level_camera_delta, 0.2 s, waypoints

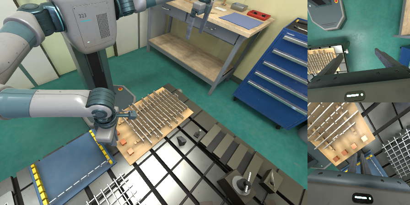R -125 570 243, 0 100 0, -5 0 -100, 13. L 277 362 853, 0 100 0, 72 0 69, 128. Base. Camera 662, 6 77 63, 100 -8 0

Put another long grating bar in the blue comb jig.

R532501541500526500500 L500500500
